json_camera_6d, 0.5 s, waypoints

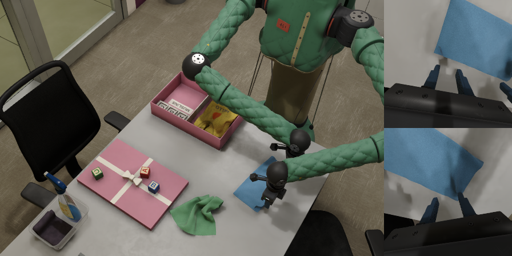R 405 177 1774, -1 62 79, 8 -79 61, 47. L 311 291 1685, 0 61 79, 56 -65 51, 39. Base. Camera 2324, 1 -61 -79
{"right": {"position": [0.405, 0.177, 1.774], "rotation": [-0.997, -0.069, 0.037, 0.077, -0.785, 0.614], "gripper": 0.047}, "left": {"position": [0.311, 0.291, 1.685], "rotation": [-0.829, -0.445, 0.340, 0.560, -0.653, 0.510], "gripper": 0.039}, "base": [0.000, 0.000, 0.000]}

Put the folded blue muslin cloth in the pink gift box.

{"right": {"position": [0.366, 0.154, 1.772], "rotation": [-0.991, -0.104, 0.079, 0.130, -0.778, 0.614], "gripper": 0.047}, "left": {"position": [0.306, 0.271, 1.679], "rotation": [-0.829, -0.444, 0.340, 0.559, -0.653, 0.510], "gripper": 0.039}, "base": [0.000, 0.000, 0.000]}
